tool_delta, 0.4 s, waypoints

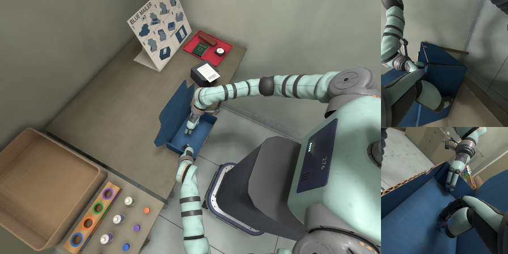R 45 811 360, -1 100 -1, -59 -1 -81, 10, tips 12 31 102, 18 53 104, 4 55 104. L -3 803 236, -45 86 25, -48 0 -88, 13, tips 13 -30 102, 17 -55 104, 4 -55 103. Base. Camera 1574, 4 91 42, 100 -5 0

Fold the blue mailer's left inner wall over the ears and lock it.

R500497510501500500511t501491503i500503501m500501501 L498500499500500500487t503474487i499520492m500508498 B500500500
